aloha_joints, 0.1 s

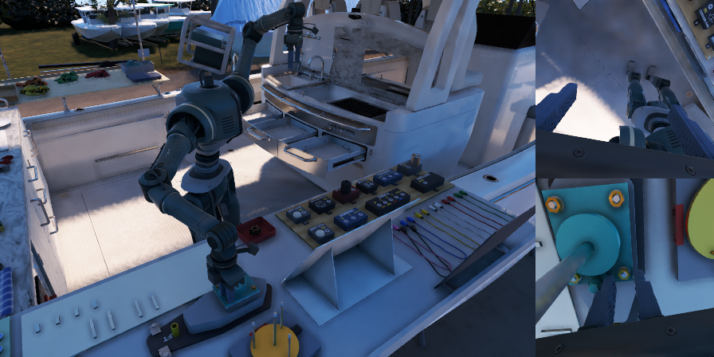R joints 33 78 -33 62 -99 87 -81, 374 -660 103, -1 0 -100, 86 -51 0, 23. L joints -1 141 37 93 -32 109 -148, 312 276 536, 0 0 -100, 0 -100 0, 110. Torso joints 508. Base. Camera 689 -1257 865, -27 82 -51, 95 31 0
[-0.012, 2.466, 0.637, 1.627, -0.567, 1.895, -2.588, 1.00, 0.584, 1.368, -0.568, 1.074, -1.734, 1.517, -1.416, 0.21, 0.508, 0.000, 0.000, 0.000]

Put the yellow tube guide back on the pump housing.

[-0.010, 2.466, 0.638, 1.628, -0.566, 1.895, -2.586, 1.00, 0.552, 1.410, -0.560, 1.029, -1.688, 1.494, -1.435, 0.31, 0.508, 0.000, 0.000, 0.000]
